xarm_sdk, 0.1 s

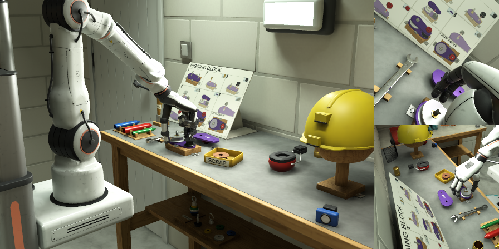R 539 103 49, 0 0 -100, 100 -6 0, 77, tips 22 17 177, 34 115 178, 9 116 178, -14 57 90, -31 56 81. Base. Camera -511 -1127 533, 64 72 -26, 74 -67 -1
arm.set_servo_cartesian([539.4, 103.3, 48.6, -179.7, 0.3, 86.8])
arm.set_gripper_position(480)
arm.move_thumb(21.6, 17.4, 177.0)
arm.move_index(33.6, 114.8, 178.4)
arm.move_middle(9.1, 116.4, 178.0)
arm.move_ring(-14.4, 57.1, 90.1)
arm.move_little(-30.8, 56.3, 80.7)
base.move(0.0, 0.0, 0.0)

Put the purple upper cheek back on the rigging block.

arm.set_servo_cartesian([539.3, 103.2, 57.9, -179.8, 0.3, 86.8])
arm.move_thumb(21.7, 17.6, 177.0)
arm.move_index(33.6, 115.0, 178.4)
arm.move_middle(9.1, 115.6, 178.0)
arm.move_ring(-14.4, 57.1, 93.1)
arm.move_little(-29.9, 56.3, 82.7)
base.move(-0.1, -0.1, 0.0)
